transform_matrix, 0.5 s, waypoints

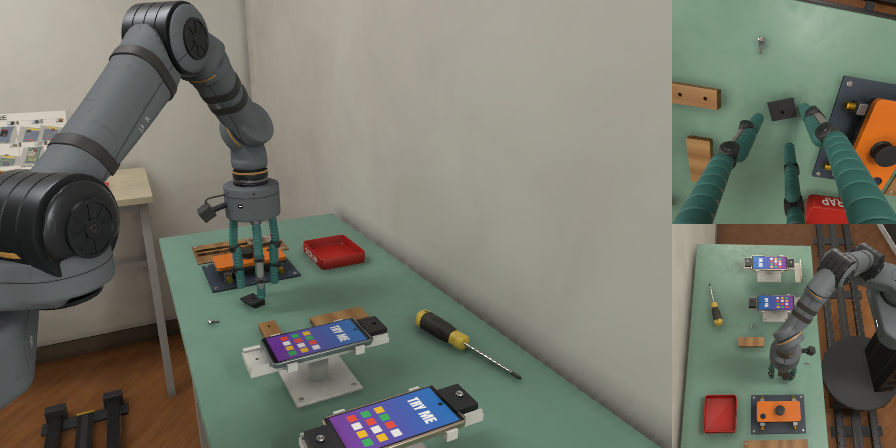R 510 214 889, 0 -1 -100, -73 68 -1, 59. Base. Camera 241 -630 1307, 44 84 -33, 88 -47 -2
matrix: -0.681 -0.732 -0.003 0.510 -0.732 0.681 -0.013 0.214 0.012 -0.007 -1.000 0.889; gripper: 0.059
base: 0.000 0.000 0.000

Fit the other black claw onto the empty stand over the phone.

matrix: -0.688 -0.725 -0.009 0.511 -0.725 0.688 -0.005 0.215 0.009 0.003 -1.000 0.875
